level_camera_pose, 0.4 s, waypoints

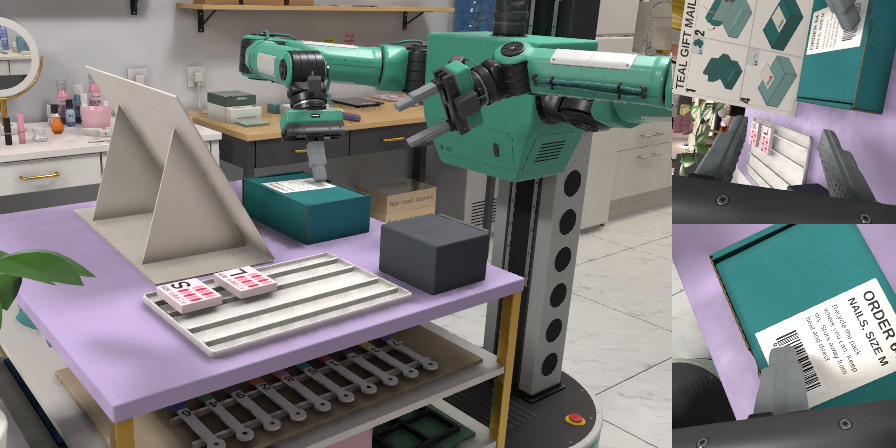R -21 324 1318, 18 86 -47, -93 -1 -36, 0. L 129 209 1236, -87 43 -22, 37 89 28, 60. Base. Camera 406, 1 30 95, 100 -3 0
R495581580518586453407499464000 L532552559413543478537589528060 B500500500

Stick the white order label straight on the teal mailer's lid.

R494578580518587453407500464000
